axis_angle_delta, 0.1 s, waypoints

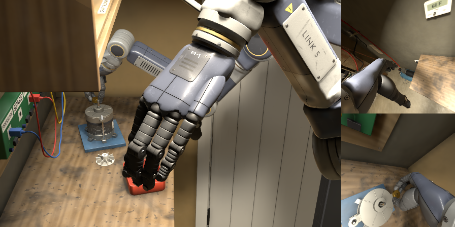R 431 -611 978, 0 1 -100, 42 -91 -1, 16, tips 15 31 124, 24 62 125, 7 62 125, -10 40 60, -21 40 54. L 627 279 1352, 4 -8 -100, -93 -36 -1, 96, tips 15 12 123, 21 -106 124, 4 -106 125, -13 -107 122, -28 -104 102. Base. Camera 850 722 1678, -40 -78 -48, -89 46 0

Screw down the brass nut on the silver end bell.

right position: 0.1 0.0 0.1; rotation: -0.05 0.00 -1.00 7.9; gripper: 1.8; thumb: 0.0 -0.1 0.0; index: 0.0 0.2 0.0; middle: 0.0 0.2 0.0; ring: 0.0 0.1 0.2; little: 0.1 0.0 0.1
left position: 0.0 -0.1 0.0; rotation: 0.88 0.04 -0.47 0.3
base: 0.0 0.0 0.0
